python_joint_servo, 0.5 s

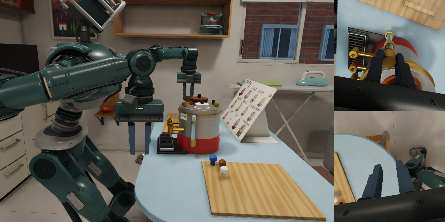R joints 113 104 -100 122 -89 104 -75, 279 -464 191, -1 -1 -100, -100 -6 1, 24. L joints 102 36 -94 98 100 -91 -28, 464 137 207, 0 0 -100, 100 -1 0, 21. Torso joints 338. Base. Camera 325 -1038 428, 3 97 -24, 100 -3 2
right.servo_j([1.973, 1.823, -1.740, 2.132, -1.547, 1.822, -1.312])
right.gripper.move(0.024)
left.servo_j([1.778, 0.621, -1.646, 1.715, 1.743, -1.595, -0.492])
left.gripper.move(0.021)
torso.move(0.338)
base.move(0.000, 0.000, 0.000)

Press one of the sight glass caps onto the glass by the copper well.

left.servo_j([1.727, 0.635, -1.664, 1.738, 1.693, -1.545, -0.486])
left.gripper.move(0.011)
